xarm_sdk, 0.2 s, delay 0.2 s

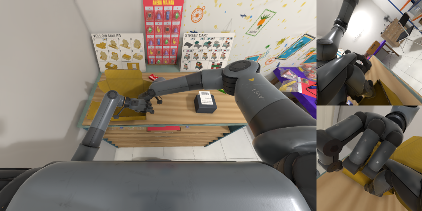R 501 92 48, 1 -2 -100, -5 100 -2, 6, tips 16 35 123, 24 57 124, 6 57 123, -14 59 120. L 433 57 94, 12 -51 -85, 19 85 -49, 17, tips 16 -24 108, 26 -72 109, 6 -44 75, -13 -40 67. Base. Head 0 58. Camera 114 -1 676, 53 0 -85, 0 -100 0
right.set_servo_cartesian([501.1, 91.9, 47.5, -178.8, 0.4, -177.1])
right.set_gripper_position(54)
right.move_thumb(15.7, 34.5, 122.9)
right.move_index(24.4, 56.9, 123.6)
right.move_middle(5.6, 57.4, 123.2)
right.move_ring(-13.7, 59.1, 120.1)
left.set_servo_cartesian([432.7, 57.3, 93.8, -150.3, 11.3, 174.1])
left.set_gripper_position(152)
left.move_thumb(16.2, -24.2, 107.6)
left.move_index(26.3, -72.2, 109.0)
left.move_middle(5.6, -43.5, 75.1)
left.move_ring(-13.1, -40.5, 67.0)
base.move(0.0, 0.0, 0.0)
head.move(0.1, 58.0)

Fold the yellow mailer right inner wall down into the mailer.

right.set_servo_cartesian([501.5, 93.9, 44.5, -178.9, 0.0, -177.0])
right.set_gripper_position(4)
right.move_thumb(17.2, 41.3, 121.2)
right.move_index(24.5, 54.8, 122.9)
right.move_middle(5.6, 54.7, 122.4)
right.move_ring(-13.6, 58.4, 119.9)
left.set_servo_cartesian([433.6, 57.6, 76.1, -149.0, 10.1, 174.4])
left.set_gripper_position(316)
left.move_thumb(21.7, -5.5, 108.5)
left.move_index(26.1, -72.8, 108.7)
left.move_middle(5.6, -43.5, 75.2)
left.move_ring(-13.2, -39.7, 66.4)
